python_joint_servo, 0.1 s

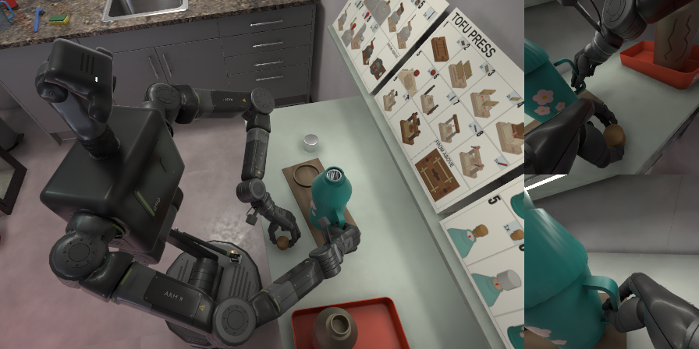R joints 64 11 -91 57 -72 20 -164, 553 112 895, -24 67 -71, 94 34 0, 0, tips 14 39 123, 23 47 124, 6 49 125, -10 41 61, -21 40 55. L joints 57 38 -100 119 10 -64 111, 376 43 864, 2 -34 -94, -100 -4 0, 36, tips 15 -19 124, 24 -70 126, 6 -71 126, -10 -40 66, -21 -39 59. Torso joints 387. Base. Camera 445 -368 1849, -15 56 -82, 98 17 -7
right.servo_j([1.121, 0.194, -1.592, 0.991, -1.257, 0.348, -2.862])
right.gripper.move(0.000)
right.move_thumb(0.014, 0.039, 0.123)
right.move_index(0.023, 0.047, 0.124)
right.move_middle(0.006, 0.049, 0.125)
right.move_ring(-0.010, 0.041, 0.061)
right.move_little(-0.021, 0.040, 0.055)
left.servo_j([1.002, 0.665, -1.749, 2.068, 0.173, -1.123, 1.933])
left.gripper.move(0.036)
left.move_thumb(0.015, -0.019, 0.124)
left.move_index(0.024, -0.070, 0.126)
left.move_middle(0.006, -0.071, 0.126)
left.move_ring(-0.010, -0.040, 0.066)
left.move_little(-0.021, -0.039, 0.059)
torso.move(0.387)
base.move(0.000, 0.000, 0.000)

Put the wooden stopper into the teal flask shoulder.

right.move_thumb(0.014, 0.043, 0.122)
right.move_index(0.024, 0.049, 0.125)
right.move_middle(0.006, 0.048, 0.124)
right.move_ring(-0.010, 0.041, 0.060)
right.move_little(-0.021, 0.040, 0.056)
left.servo_j([1.006, 0.667, -1.747, 2.074, 0.179, -1.127, 1.932])
left.gripper.move(0.020)
left.move_thumb(0.016, -0.031, 0.123)
left.move_index(0.024, -0.066, 0.125)
left.move_middle(0.006, -0.066, 0.124)
left.move_ring(-0.010, -0.040, 0.063)
left.move_little(-0.021, -0.040, 0.057)
